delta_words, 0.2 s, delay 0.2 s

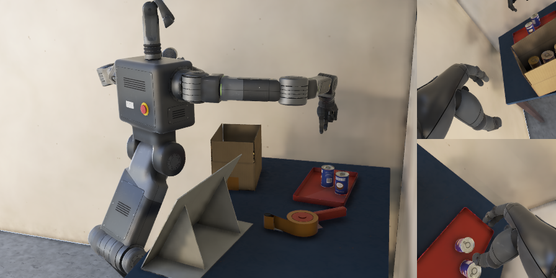R 447 577 1927, -4 99 -12, 31 12 94, 64, tips 15 7 125, 24 86 126, 6 87 126, -10 40 66, -21 39 60. L -57 478 2285, 17 98 -1, -98 17 7, 75, tips 15 -2 124, 24 -92 125, 6 -91 125, -10 -40 66, -21 -39 59. Base. Camera 1592, -1 30 95, 100 4 0

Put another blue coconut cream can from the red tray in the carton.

R right 27 down 98 near 10 cw 4 tipleft 1 open 1t500500500i500501500m500500500r500500499l500500500 L right 0 open 1t500500500i500500500m500500500r500500500l500500500 B500500500
